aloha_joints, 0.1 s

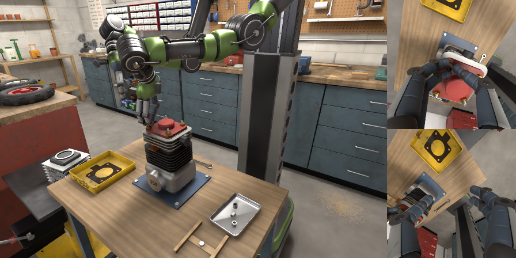R joints 23 15 107 41 -106 121, 535 -335 310, 0 0 -100, -59 -81 0, 70, tips 0 -45 145, 12 43 147, -12 43 146. L joints -30 47 44 35 -113 52, 582 -142 255, 3 -10 -99, -96 -29 0, 2, tips 0 10 144, 12 -13 147, -12 -6 144. Torso joints 755. Base. Camera 1027 395 549, -70 -56 -44, -61 79 -4
[-0.519, 0.826, 0.762, 0.606, -1.977, 0.912, 0.02, 0.000, 0.010, 0.144, 0.012, -0.013, 0.147, -0.012, -0.006, 0.144, 0.393, 0.259, 1.874, 0.708, -1.850, 2.112, 0.56, 0.000, -0.045, 0.145, 0.012, 0.043, 0.147, -0.012, 0.043, 0.146, 0.755, 0.000, 0.000, 0.000]

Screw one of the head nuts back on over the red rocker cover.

[-0.514, 0.757, 0.894, 0.683, -1.857, 1.216, 0.17, 0.000, 0.020, 0.146, 0.012, -0.019, 0.147, -0.012, -0.020, 0.147, 0.393, 0.260, 1.873, 0.708, -1.849, 2.112, 0.56, 0.000, -0.045, 0.145, 0.012, 0.043, 0.147, -0.012, 0.043, 0.146, 0.755, 0.000, 0.000, 0.000]
